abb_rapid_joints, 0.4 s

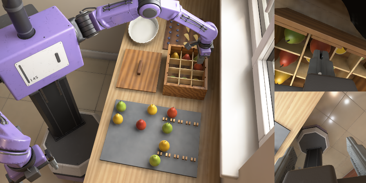R joints 154 4 11 75 21 -97 39, 553 -207 400, 0 0 -100, 0 -100 0, 94. L joints 131 41 -41 69 28 -60 10, 374 699 109, 0 0 -100, 83 -56 0, 3. Torso joints 811. Base. Camera 929 -111 1205, -45 33 -83, 60 80 -1
T_ROB_R: MoveAbsJ [154.2,4.1,11.5,74.7,20.6,-96.7,39.4], vmax, fine, tool0;
T_ROB_R: g_MoveTo 94.0;
T_ROB_L: MoveAbsJ [130.9,41.3,-40.9,69.0,28.3,-60.1,9.8], vmax, fine, tool0;
T_ROB_L: g_MoveTo 3.4;
Set_torso [810.5];
Set_base [0.0,0.0,0.0];

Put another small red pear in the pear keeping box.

T_ROB_R: MoveAbsJ [154.1,4.1,11.5,74.6,20.7,-96.7,39.4], vmax, fine, tool0;
T_ROB_L: MoveAbsJ [127.8,42.8,-38.7,68.2,28.0,-57.7,8.8], vmax, fine, tool0;
T_ROB_L: g_MoveTo 6.2;
